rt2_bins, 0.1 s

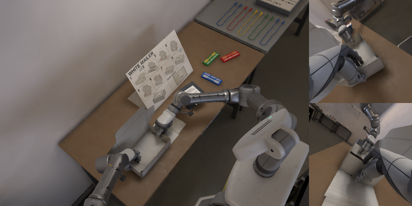R 552 -112 33, 5 45 -89, 13 88 45, 0, tips 19 44 122, 21 60 125, 7 48 68, -11 47 60. L 570 106 49, -1 -3 -100, 7 100 -3, 37, tips 15 -26 134, 26 -78 135, 7 -79 135, -11 -43 69. Base. Camera 96 428 1376, 37 -43 -82, -81 -58 -7

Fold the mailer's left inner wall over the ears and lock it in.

0 128 128 128 128 128 128 255 128 128 128 128 128 128 128 128 128 128 128 128 128 129 128 133 127 128 207 128 128 128 128 128 128 128 128 128 128 128 128 128 128 128
